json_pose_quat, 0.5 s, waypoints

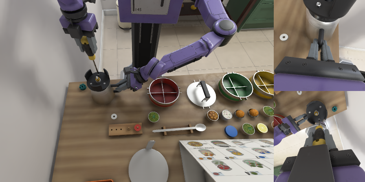R 501 -234 290, 1 1 -100, -14 -99 -1, 33. L 526 -142 61, 7 -76 -64, -100 -9 0, 14. Base. Camera 896 -50 674, -50 -1 -87, -3 100 1
{"right": {"position": [0.501, -0.234, 0.290], "rotation": [0.003, -0.998, 0.069, -0.003], "gripper": 0.033}, "left": {"position": [0.526, -0.142, 0.061], "rotation": [0.286, 0.669, -0.612, 0.311], "gripper": 0.014}, "base": [0.000, 0.000, 0.000]}

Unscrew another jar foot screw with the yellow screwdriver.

{"right": {"position": [0.501, -0.233, 0.284], "rotation": [0.002, -0.957, -0.290, -0.003], "gripper": 0.000}, "left": {"rotation": [0.286, 0.668, -0.612, 0.312], "gripper": 0.000}}
